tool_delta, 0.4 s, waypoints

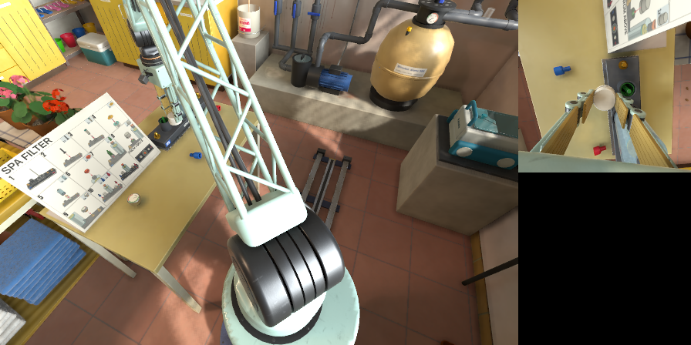R -376 683 876, 1 100 0, -79 1 61, 51. Base. Camera 1623, 0 78 63, 100 0 0

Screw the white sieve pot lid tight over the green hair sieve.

R518549482499500441491 B500500500
